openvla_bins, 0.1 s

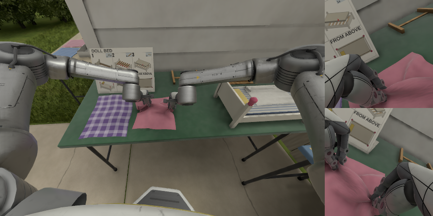R 51 -3 708, -16 64 75, -5 -77 64, 0, tips 18 49 132, 25 58 135, 6 55 134, -11 51 131. L -87 -23 742, 21 62 75, 5 76 -64, 0, tips 17 -44 135, 26 -57 136, 6 -58 136, -11 -53 131. Base. Head 6 48. Camera 570, 0 -67 -75

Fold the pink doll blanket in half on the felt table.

128 128 128 128 128 128 0 128 128 128 128 128 128 128 128 128 128 128 128 128 128 128 128 128 128 32 127 134 129 128 123 128 128 124 128 128 124 128 128 128 128 128 128
